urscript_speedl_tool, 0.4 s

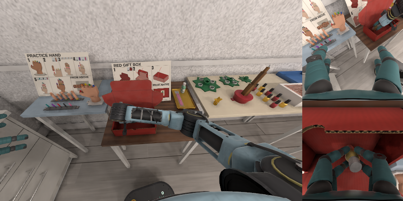R -135 526 352, -3 89 45, -100 1 -8, 8, tips 19 -13 129, 19 11 129, -19 14 130, -19 -12 129. L -458 306 156, 32 61 72, 86 14 -50, 112, tips 19 66 131, 19 -66 131, -19 -66 131, -19 66 131. Base. Head -15 46. Camera 586, 0 72 70, 100 0 0

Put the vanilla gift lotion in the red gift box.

speedl(in_tool([0.018, 0.000, 0.030, 0.00, 0.00, 0.00]), a=5) # right
rq_move(255) # right
set_thumb([0.000, 0.000, 0.000]) # right
set_index([0.003, -0.001, -0.001]) # right
set_middle([0.000, 0.000, 0.000]) # right
set_ring([0.000, 0.001, -0.001]) # right
speedl(in_tool([0.000, 0.001, -0.002, 0.00, 0.00, 0.00]), a=5) # left
rq_move(0) # left
set_thumb([0.000, 0.000, 0.000]) # left
set_index([0.000, 0.000, 0.000]) # left
set_middle([0.000, 0.000, 0.000]) # left
set_ring([0.000, 0.000, 0.000]) # left
set_base([0.000, 0.000, 0.000])
set_head([0.00, 0.00])
